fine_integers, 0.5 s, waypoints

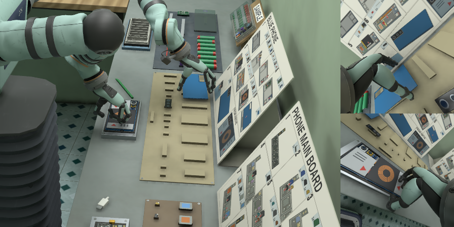R 361 -41 27, -13 3 -99, 96 -23 -14, 26, tips 13 13 91, 13 66 91, 5 37 63. L 593 158 36, 1 0 -100, -100 -4 -1, 81, tips 12 10 103, 17 -84 106, 4 -89 105. Base. Camera 530 -1356 853, -1 86 -52, 100 4 5
36107,-4104,2735,-23769,-18764,1289,2573,1330,1311,9060,1319,6608,9148,521,3679,6269,59325,15803,3598,-22630,21702,-21,8060,1248,955,10342,1734,-8425,10575,366,-8862,10516,0,0,0

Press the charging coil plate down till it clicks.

37988,-4214,3796,-24329,-19211,513,2544,1328,1268,9002,1322,6613,9154,596,3678,6215,59314,15813,3610,-22629,21701,-22,8010,1254,959,10340,1750,-8759,10410,366,-8926,10542,2,3,0
